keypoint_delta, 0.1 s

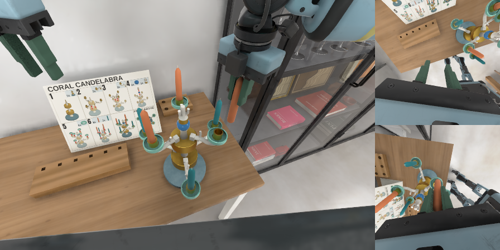R 116 254 307, 1 100 0, 63 -1 -77, 17. L -265 169 280, 0 100 0, 97 0 -24, 37. Base. Camera 668, 0 75 66, 100 0 0

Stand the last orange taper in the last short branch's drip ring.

R476513492502501496495501504 L500499500500500500500500500 B500500500
